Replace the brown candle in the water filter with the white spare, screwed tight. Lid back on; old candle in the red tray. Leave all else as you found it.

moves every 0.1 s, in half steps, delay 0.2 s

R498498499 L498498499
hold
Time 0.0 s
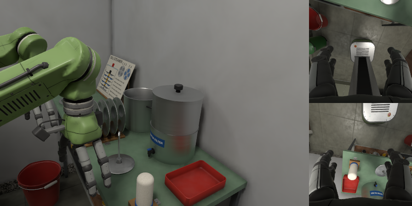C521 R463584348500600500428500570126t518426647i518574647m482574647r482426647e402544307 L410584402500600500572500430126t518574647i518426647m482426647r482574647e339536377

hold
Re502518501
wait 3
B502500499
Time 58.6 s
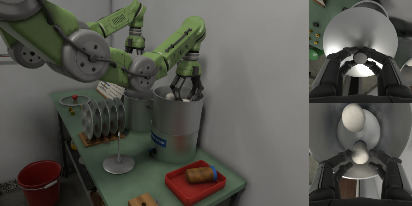C521 R534567440500600500587500549041t519472646i518529646m482529646r482471647e487532385 L477552502500600500590500456006t519510645i518488645m482487645r482513645e424514450

R497496497500384500500 Li511535478m510538474r510463476
R498496495500384500500 Li511535478m510538474r510463476
R498498495500384500500 Li511535478m510538474r510463476
R499498496500384500500 Li511535478m510538474r510463476
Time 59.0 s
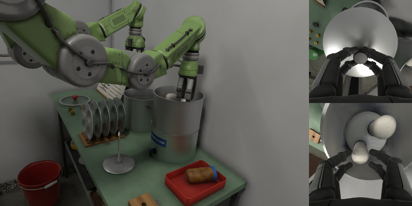C521 R534567441500600500523500597042t519471647i518529646m482529646r482471647e487530385 L477552502500600500590500456006t519510645i518488645m482487645r482513645e424514450

R499498496500384500500 Li511535478m510538474r510463476
R499498496500384500500r500499500 Li511535478m510538474r510463476
R497498497500384500500 Li511535478m510538474r510463476
R497498497500384500500 Li511535478m510538474r510463476
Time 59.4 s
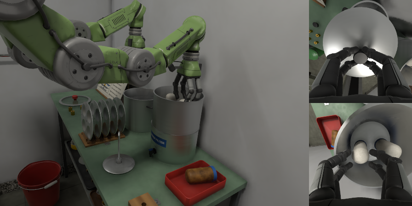C521 R534567440500600500444500583042t519471647i518529646m482529646r482471646e486528384 L477552502500600500590500456006t519510645i518488645m482487645r482513645e424514450

R497498497500384500500 Li511535478m510538474r510463476
R498498495500382500500 Li511535478m510538474r510463476
R499498496500384500500 Li511535478m510538474r510463476
R499498496500384500500 Li511535478m510538474r510463476
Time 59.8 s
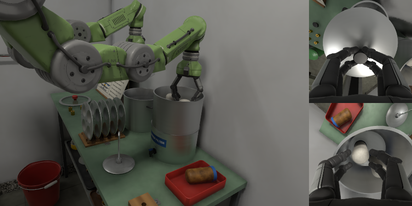C521 R534567440500600500403500525042t519471647i518529646m482529646r482470646e485525383 L477552502500600500590500456006t519510645i518488645m482487645r482513645e424514450

R499498497502384501500 Li511535478m510538474r510463476
R499498497502384501500 Li511535478m510538474r510463476
R499498496501384498500 Li511535478m510538474r510463476
R498498495501384498500 Li511535478m510538474r510463476
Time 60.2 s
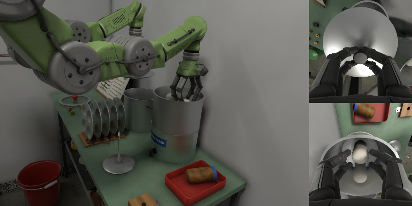C521 R534567440500600500422500437042t519471647i518529646m482529646r482470646e485521383 L477552502500600500590500456006t519510645i518488645m482487645r482513645e424514450

R497498497500384500500 Li511535478m510538474r510463476
R497496497500384500500e500468500 Li511535478m510538474r510463476e503502503
R499496497500382500500e502484501 Li511535478m510538474r510463476e506496502
R499498496500384500500 Li511535478m510538474r510463476
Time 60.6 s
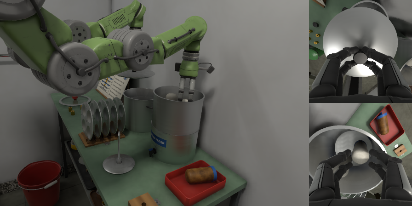C521 R534567440500600500494500400042t519471647i518529646m482529646r482470646e484517382 L477552502500600500590500456006t519510645i518488645m482487645r482513645e424514450

R499502496500384500500e502502501 Li511535478m510538474r510463476
R499496497502384501500 Li511535478m510538474r510463476
R497500497502384501500e502496501 Li511535478m510538474r510463476
R499500496500396500500e502498501 Li511535478m510538474r510463476
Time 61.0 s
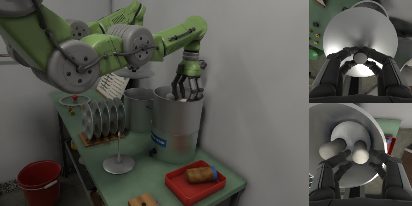C521 R534567440500600500562499421042t519471647i518529646m482529646r482470646e484514382 L477553502500600500590500456006t519510645i518488645m482487645r482513645e424514450

R498508495500414500500 Li511535478m510538474r510463476
R499510497500442500500e502490501 Li511535478m510538474r510463476
R499514497500468500500 Li511535478m510538474r510463476
R499510497 Li511535477m510538473r510463475
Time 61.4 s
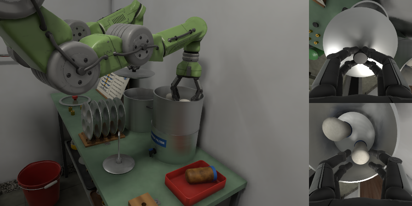C521 R534568440500600500599500488042t519471647i518529646m482529646r482470646e484514382 L477552502500600500590500456006t519510645i518488645m482487645r482513645e424514450

Re500492500 Li511535477m510538473r510463475
Li511535478m510538474r510463476
Li511535478m510538474r510463476
R498498495 Li511535478m510538474r510463476
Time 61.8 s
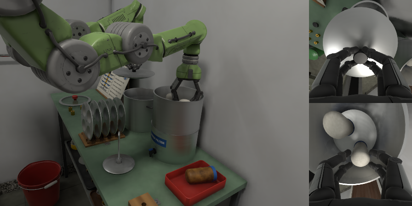C521 R534570441500600500600500497042t519471647i518529646m482529646r482470646e484513381 L477553502500600500590500456006t519510645i518488645m482487645r482513645e424514450

Li511535477m510538473r510463475
Rt499504500i500496500m500497500r500504500 Li511535477m510538473r510463475
Rt499505500i500495500m500496500r500505500 Li511535478m510538474r511463476
Rt500505500 Li511535478m510538474r511463476
Rt500505500i500495500m500496500r500505500 Li511535478m510538474r511463476
Rt501500500i500501500m500499500r500505500 Li511535477m510538473r511463475
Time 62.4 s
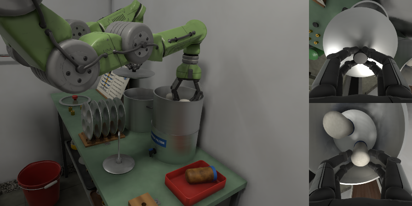C521 R534570440500600500600500497036t518474647i518526647m482526646r482474646e484513381 L477552502500600500590500456006t519510645i518488645m482487645r482513645e424514450

Rt500508497i500488496m500489497r500512496 Li511535477m510538473r511463475
Rt500520492i500471488m500473489r500527489 Li511535478m510538474r511463476
Rt500526489i500463483m500464483r500535483 Li511535478m510538474r511463476
R499500496500506500500t500518493i500474490m500475490r500525490 Li511535478m510538474r511463476
R499502496500526500500t499514495i500473489m500474490r500527489 Li511535477m510538473r511463475
R497502497500552500500t499514495i500472488m500473489r500528488e503518503 Li511535477m510538473r511463475
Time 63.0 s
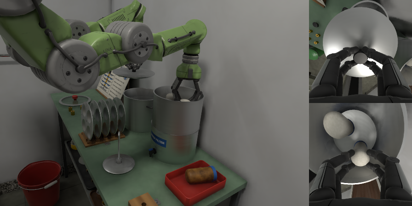C521 R534570440500600500600500497025t519481645i518522645m482522645r482478646e484512381 L477552502500600500590500456006t519510645i518488645m482487645r482513645e424514450

R497502497500584500500t499515494i500471487m500472488r500530487 Li511535478m510538474r511463476
R497502497500608500500t499516494i500470487m500471487r500531486 Li511535478m510538474r511463476
R497502497500620500500t499517493i500469485m500470486r500532485 Li511535478m510538474r511463476
R497502497500622500500t499518493i500468485m500469485r500533484 Li511535477m510538473r511463475
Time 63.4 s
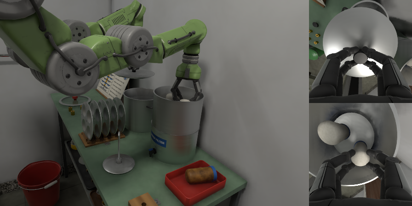C521 R534570440500600500593500464025t519481645i518522646m482522646r482478646e484515381 L477553502500600500590500456006t519510645i518488645m482487645r482513645e424514450

R497502497500622500500t499519492i500467483m500467484r500534483 Li511535477m510538473r511463475
R499502497500620500500i500465483m500466483r500535482 Li511535478m510538474r511463476
R499502497500620500500t499520491i501465482m501465482r500536481 Li511535478m510538474r511463476
R499502497500622500500t499522490i500464481 Li511535478m510538474r511463476
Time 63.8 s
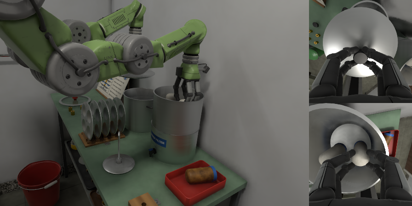C521 R534570440500600500534500406024t519481645i518522646m482522646r482478646e484520382 L477552502500600500590500456006t519510645i518488645m482487645r482513645e424514450

R499502497500622500500t499523489i500463480m500464481r500537480 Li511535477m510538473r511463475
R499502497500620500500i500462479m500463480r500538479 Li511535477m510538473r511463475
R499502497500620500500 Li511535478m510538474r511463476
R499502497500620500500 Li511535478m510538474r511463476
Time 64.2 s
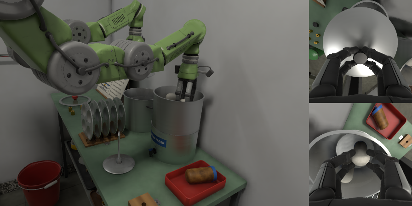C521 R534570440500600500452500412024t519482645i518522646m482522645r482478646e485524383 L477552502500600500590500456006t519510645i518488645m482487645r482513645e424514450

R499502497500622500500 Li511535478m510538474r511463476
R499502496502622501500 Li511535477m510538473r511463475
R499502496502620501500 Li511535477m510538473r511463475
R499502496500620500500 Li511535478m510538474r511463476
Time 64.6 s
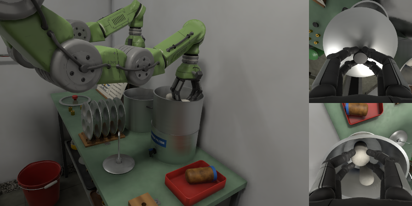C521 R534570440500600500402500479024t519482644i518522646m482522645r482478646e485527383 L477552502500600500590500456006t519510645i518488645m482487645r482513645e424514450

R499502497500622500500 Li511535478m510538474r511463476
R499502497500622500500 Li511535478m510538474r511463476
R499502496500620500500 Li511535477m510538473r511463475
R499502496500620500500 Li511535477m510538473r511463475
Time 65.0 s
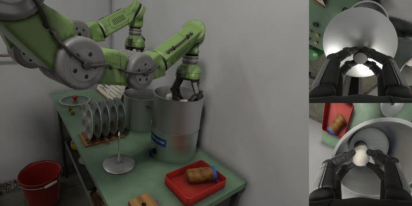C521 R534570440500600500420500560024t519482644i518522646m482522645r482478646e486530384 L477552502500600500590500456006t519510645i518488645m482487645r482513645e424514450

R499502496500620500500 Li511535478m510538474r511463476
R498502495500622500500 Li511535478m510538474r511463476
R498502495500622500500 Li511535478m510538474r511463476
R498502495500622500500 Li511535477m510538473r511463475
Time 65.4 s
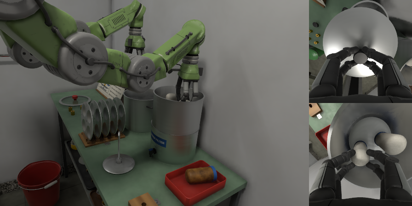C521 R534570440500600500481500598024t519482644i518522646m482522645r482478646e487532385 L477552502500600500590500456006t519510645i518488645m482487645r482513645e424514450

R498502495500620500500 Li511535477m510538473r511463475
R498502495500620500500 Li511535478m510538474r511463476
R498502495500620500500 Li511535478m510538474r511463476
R498502495500616500500 Li511535478m510538474r511463476
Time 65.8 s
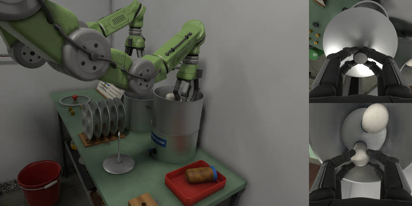C521 R534570440500600500570500572024t519482644i518522646m482522645r482478646e487534385 L477552502500600500590500456006t519510645i518488645m482487645r482513645e424514450

R498502495500600500500 Li511535477m510538473r511463475
R497502497500576500500 Li511535477m510538473r511463475
R497502497500542500500 Li511535478m510538474r511463476
Li511535478m510538474r511463476
